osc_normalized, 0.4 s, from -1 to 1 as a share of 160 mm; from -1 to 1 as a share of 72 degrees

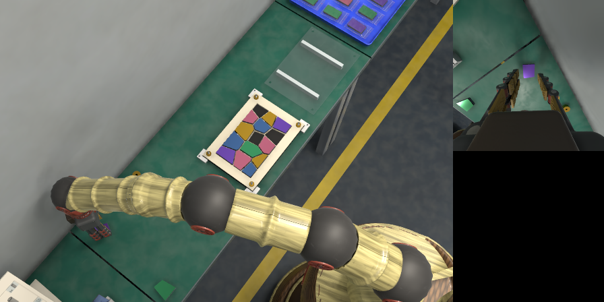R 783 110 62, -1 0 -100, 70 -72 -1, 45. Base. Camera 261 308 1520, 18 -34 -92, -92 -40 -3

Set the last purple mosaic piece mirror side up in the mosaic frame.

[0.003, -0.003, -0.155, 0.000, 0.000, 0.000, 0.33, 0.000, 0.000, 0.000]
